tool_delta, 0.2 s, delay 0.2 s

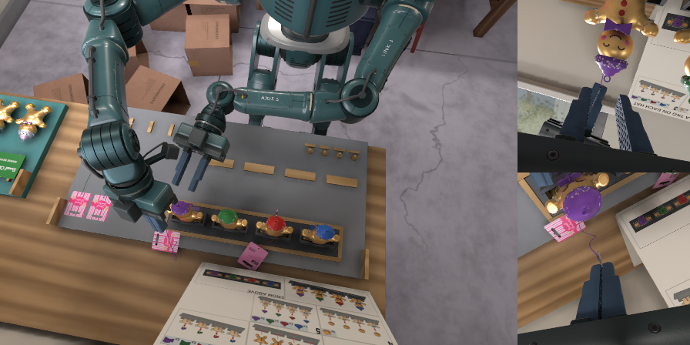R -194 554 98, 8 92 -38, 92 -21 -32, 1. L -156 571 191, -36 17 -92, 93 0 -36, 28. Base. Camera 746, 0 94 35, 100 -1 0

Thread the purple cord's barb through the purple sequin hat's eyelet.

R518496513501508503499 L500501504500500500500
